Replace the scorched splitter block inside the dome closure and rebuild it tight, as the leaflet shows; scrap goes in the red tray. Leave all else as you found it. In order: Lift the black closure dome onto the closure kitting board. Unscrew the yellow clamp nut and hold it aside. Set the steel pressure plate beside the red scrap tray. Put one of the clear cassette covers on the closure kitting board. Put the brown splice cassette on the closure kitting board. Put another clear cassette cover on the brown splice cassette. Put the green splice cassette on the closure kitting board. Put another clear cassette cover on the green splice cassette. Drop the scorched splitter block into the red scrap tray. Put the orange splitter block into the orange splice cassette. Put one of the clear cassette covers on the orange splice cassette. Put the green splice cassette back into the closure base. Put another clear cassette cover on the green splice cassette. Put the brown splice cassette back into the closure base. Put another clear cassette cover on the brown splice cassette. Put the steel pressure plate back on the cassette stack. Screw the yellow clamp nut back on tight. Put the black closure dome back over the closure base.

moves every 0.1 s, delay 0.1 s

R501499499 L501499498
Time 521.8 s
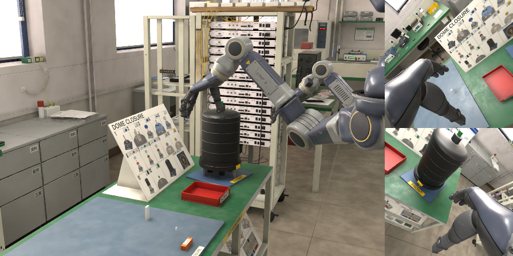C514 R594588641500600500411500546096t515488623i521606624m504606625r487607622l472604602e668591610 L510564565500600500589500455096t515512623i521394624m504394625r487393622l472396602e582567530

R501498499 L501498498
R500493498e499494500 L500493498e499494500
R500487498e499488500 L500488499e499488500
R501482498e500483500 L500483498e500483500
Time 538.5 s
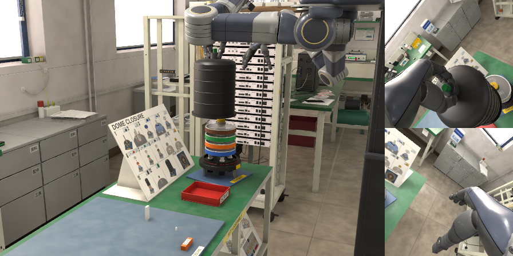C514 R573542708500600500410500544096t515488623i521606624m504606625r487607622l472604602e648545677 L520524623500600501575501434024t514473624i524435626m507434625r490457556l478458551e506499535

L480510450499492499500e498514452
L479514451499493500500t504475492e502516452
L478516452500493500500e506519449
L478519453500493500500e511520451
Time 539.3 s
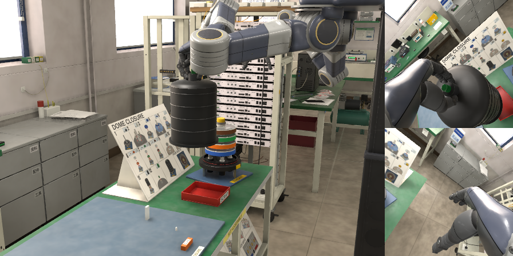C514 R573542708500600500410500544096t515488623i521606624m504606625r487607622l472604602e648545677 L500539581501600500588499453024t515473624i524435626m507434625r490457556l478458551e516515492

L479521455499493500500e529519461
L479520454499493500500e531517466
L479520454500493500500e533516469
L478520455500493501500e533514474
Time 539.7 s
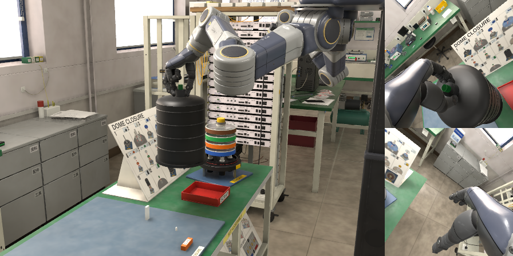C514 R573542708500600500410500544096t515488623i521606624m504606625r487607622l472604602e648545677 L490549561501600500593499463024t515473624i524435626m507434625r490457556l478458551e530524476

L478519456500493501500e531512479
L477519456500492500500e528511483
L475519457500492500500e523509488
L473518458499493500500e518508492
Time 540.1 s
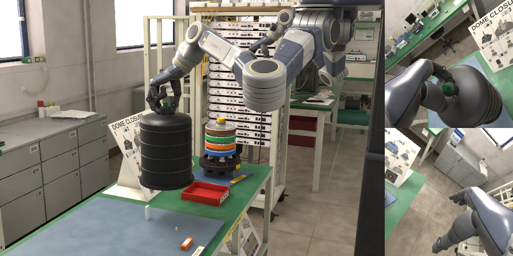C514 R573542708500600500410500544096t515488623i521606624m504606625r487607622l472604602e648545677 L479559542501600500596499474024t515473624i524435626m507434625r490457556l478458551e543529468

L472518458499493500500e514506494
L470517459500493501500e510504496
L470516461500493501500e504503499
L471516463500493500500e500502501
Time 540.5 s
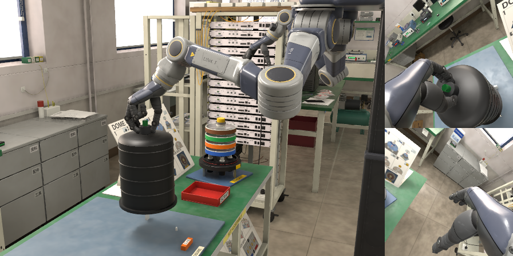C514 R573542708500600500410500544096t515488623i521606624m504606625r487607622l472604602e647545677 L465568524501600500599499484024t515473624i524435626m507434625r490457556l478458551e547531466

L474516467500494500500e497502503
L479518474500495501500e497505504
L484522480500495501500e498507505
L490524488e499509506
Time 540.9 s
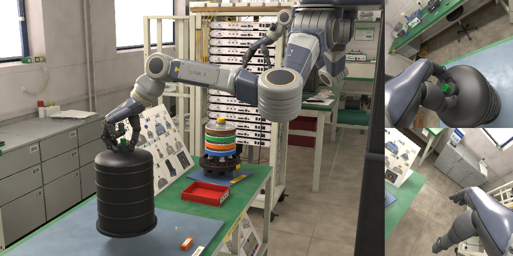C514 R573542707500600500410500544096t515488623i521606624m504606625r487607622l472604602e647545677 L454577510502600500600498493024t515473624i524435626m507434625r490457556l478458551e547533468

L496523494t504475491i497514495e500509506
L499521498e501509505
L501517500e501508504
L501512500e500506503
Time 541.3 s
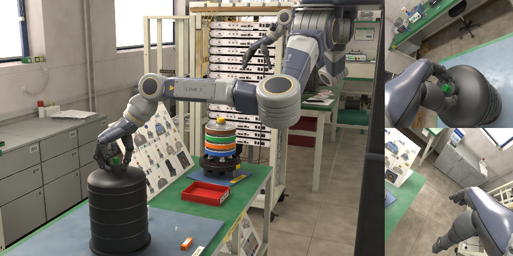C514 R573542708500600500410500544096t515488623i521606624m504606625r487607622l472604602e648545677 L451588507501600500600499494024t516473624i524435625m507434625r490457556l478458551e547537470

L502507500e500503502
L502502500
hold
L500501500
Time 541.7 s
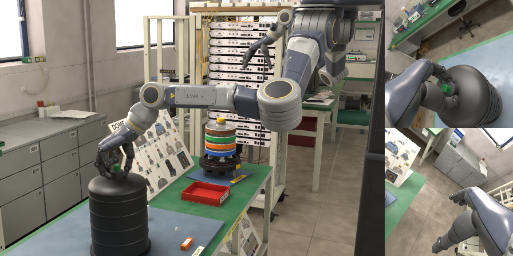C514 R574542708500600500410500544096t515488623i521606624m504606625r487607622l472604602e647545677 L451591507501600500600499494024t516474624i523436625m507435625r490457556l478458551e548538470

hold
hold
Rr500499500 Li498513496m499510496
Ri501500500m501500500r500480501l501492504
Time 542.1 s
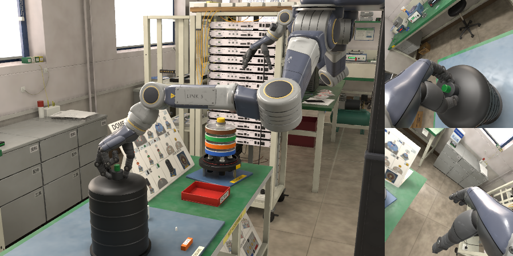C514 R573542708500600500410500544096t515488623i521606624m504606625r487606622l472604602e647545677 L451591507501600500600499494024t516474624i523436625m506435625r490457556l478458551e548538470

Ri502500500m502500500r501448487l503463506
Ri502500500r502439457l507439486 L500501499
Rr502461448l506449460
Rr502488463l504476457
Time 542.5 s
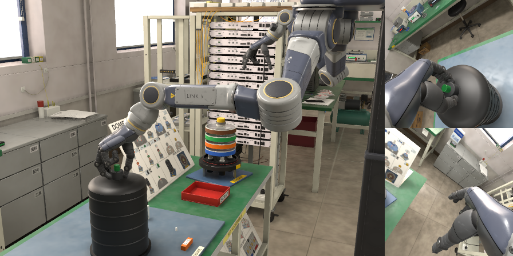C514 R573542708500600500410500544096t515488623i523605624m506606625r489541582l478542588e647545677 L451591507501600500600499494024t516474624i523436625m506435625r490457556l478458551e548538470

Rr501499489l500497473
Rr500500498l500501490
Rr500500498l500500496 L500499499
Rr500500496 Lt502474491
